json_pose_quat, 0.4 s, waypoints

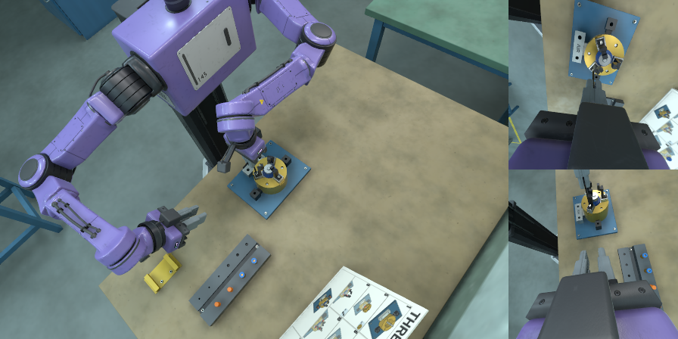R 384 -353 192, 0 71 -70, 100 0 0, 20. L 386 -150 176, 0 0 -100, 100 4 0, 3. Base. Camera 715 -342 898, -38 22 -90, 74 66 -15
{"right": {"position": [0.384, -0.353, 0.192], "rotation": [0.271, -0.653, -0.653, -0.272], "gripper": 0.020}, "left": {"position": [0.386, -0.150, 0.176], "rotation": [0.000, -0.693, -0.721, -0.003], "gripper": 0.003}, "base": [0.000, 0.000, 0.000]}

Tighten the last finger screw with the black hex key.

{"right": {"position": [0.383, -0.353, 0.192], "rotation": [0.270, -0.653, -0.653, -0.273]}, "left": {"position": [0.386, -0.150, 0.179], "rotation": [-0.001, -0.249, -0.968, -0.001], "gripper": 0.000}}
